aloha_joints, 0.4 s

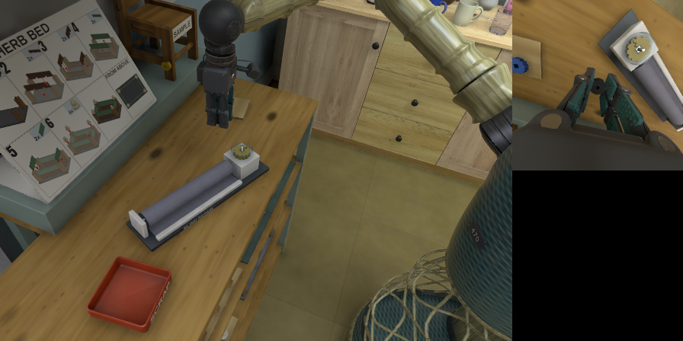R joints 124 46 63 97 112 86 -122, 763 -261 115, 0 0 -100, 22 97 0, 20. Torso joints 468. Camera 710 479 686, -5 -70 -71, -100 -1 8
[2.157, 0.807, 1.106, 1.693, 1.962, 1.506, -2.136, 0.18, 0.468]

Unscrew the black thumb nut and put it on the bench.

[2.161, 0.800, 1.036, 1.672, 1.959, 1.450, -1.689, 0.00, 0.468]
